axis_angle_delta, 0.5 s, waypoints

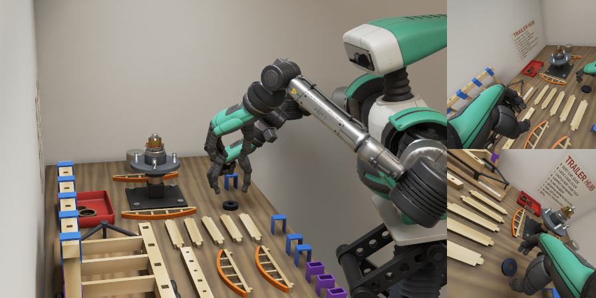R 465 -60 915, 0 0 -100, 100 7 0, 56, tips 15 11 124, 24 82 126, 6 82 125, -10 40 66, -21 39 60. L 469 263 1115, -7 -25 -97, -97 25 0, 22, tips 15 -28 125, 21 -65 126, 4 -65 125, -13 -66 122, -27 -68 109. Base. Camera 497 1538 1541, -1 -95 -31, -100 0 2

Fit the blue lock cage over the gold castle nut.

right position: 0.0 0.3 -3.8; gripper: 5.5; thumb: 0.1 0.1 0.1; index: 0.0 0.0 0.0; middle: 0.0 0.0 0.0; ring: 0.0 0.0 -0.1; little: 0.1 0.0 0.0
left position: 0.0 0.0 0.0; rotation: 0.28 -0.46 -0.84 0.6; gripper: 2.2; thumb: 0.0 0.1 0.0; index: 0.0 0.0 0.0; middle: 0.0 0.0 0.0; ring: 0.0 0.0 0.0; little: 0.0 0.0 0.0
base: 0.0 0.0 0.0
